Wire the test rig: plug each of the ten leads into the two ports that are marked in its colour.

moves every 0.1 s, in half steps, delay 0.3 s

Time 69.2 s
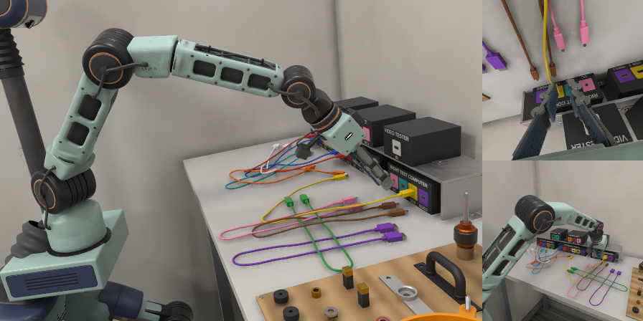C518 R557595473557581514477500597021e435508464

R466508514
hold
hold
hold
R507512503
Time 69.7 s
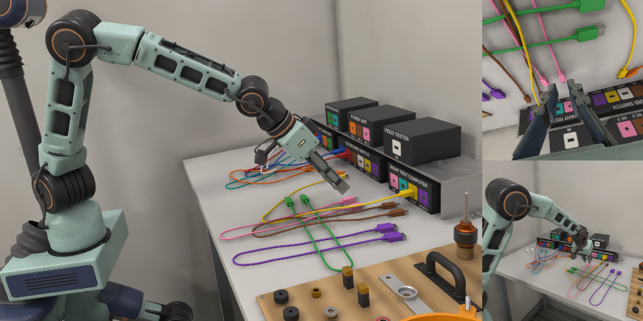C518 R544598479557581514476500597021e425501468

R513524503500502500500
R515530503
R513526503
R508520500
R504514501
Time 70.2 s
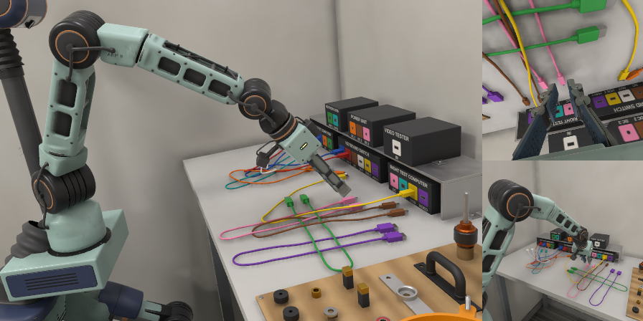C518 R546601479557581514477500597021e429503467

R502506500
hold
hold
R500500500500500500479
hold
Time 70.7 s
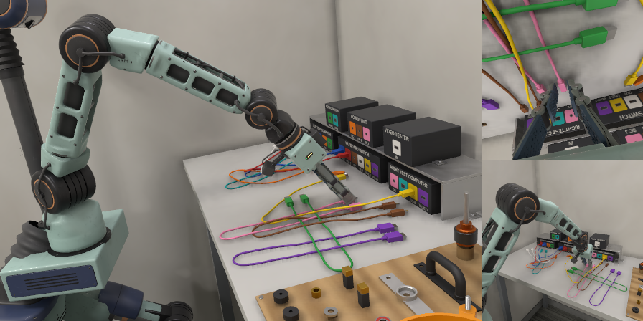C518 R547605480557581514477500597021e431505467

hold
hold
hold
hold
R500498500
R502482500
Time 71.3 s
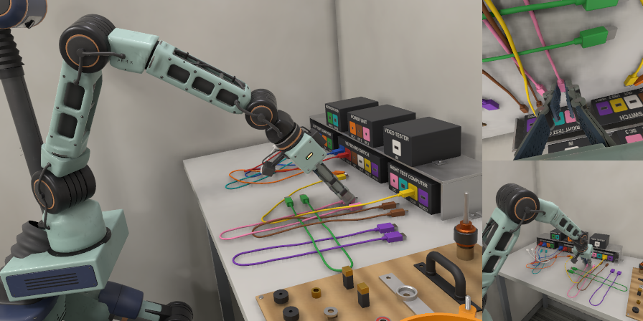C518 R547605480557581514477500597011e431505467

R508464500
R532466505
R553480509
R555498508
R543504507
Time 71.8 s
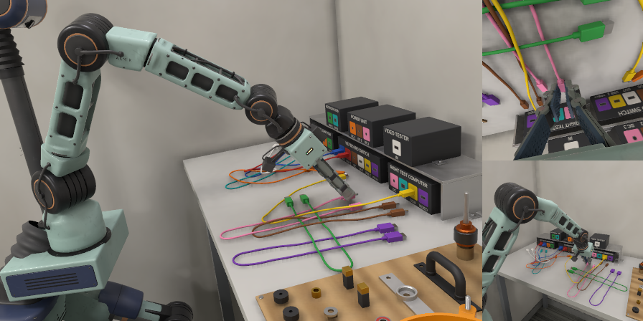C518 R549600480557581514477500597011e431504468

R524504505
hold
hold
hold
R524500507
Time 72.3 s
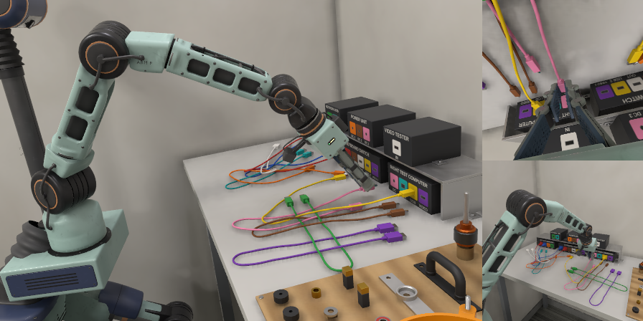C518 R560599481557581514477500597011e439509468

R548498512
R548500512
R532500507
R524500507
R524500507
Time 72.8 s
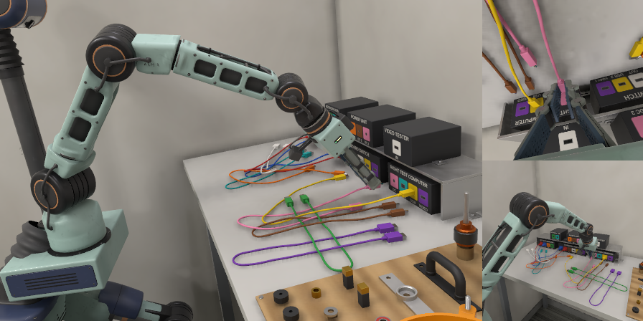C518 R566599483556582514477499597011e445513470

R526500506
R533500509
R530502507
hold
hold
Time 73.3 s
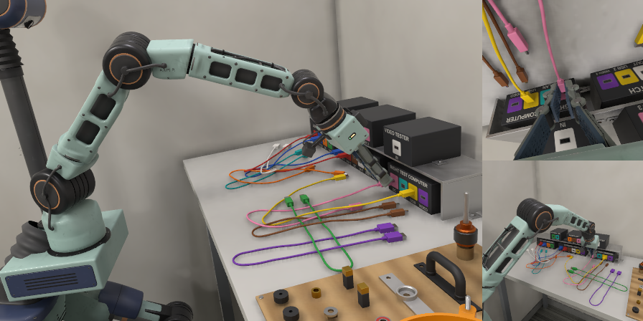C518 R572599484555582513477500597011e449517471

R509502502
R500500500501500496510
R500500500501498496506
R500500500
R500502498500500498500
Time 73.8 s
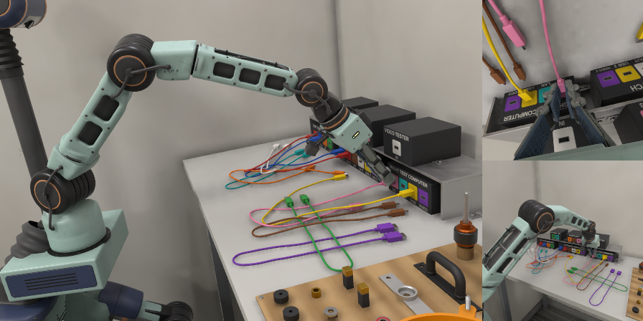C518 R572599484556582514477500597012e449516471

R496496499
R487478497
R475458497500502500500
R458454514500512500500
R447464537500522500503
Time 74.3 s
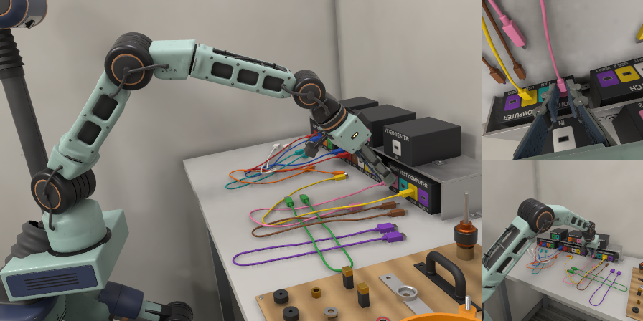C518 R571597484557581514477500597017e447515470

R455484553500530500500
R469504560500534502500
R477514561500536502500
R478512558498536500500
R480512556498536500500
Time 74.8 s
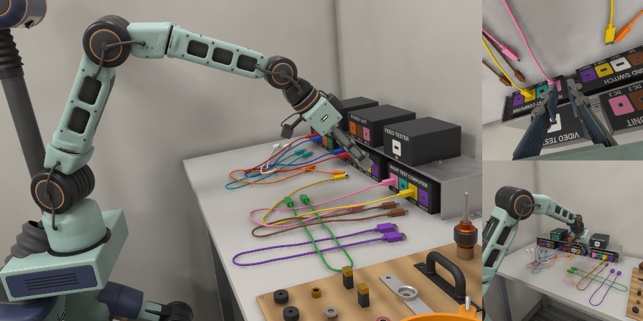C518 R559591495558581500501500600020e436504485

R480512558500538502500e500508566
R480512558500538500500
R479512554500538500500
R476514565500538500500
R474514565500536500500
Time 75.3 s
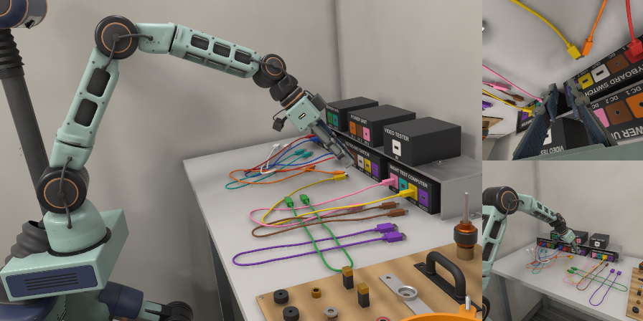C518 R555594509555581481531501595020e436505505

R477514563500528500500
R481512553500520500500
R489508531500512500500
hold
hold
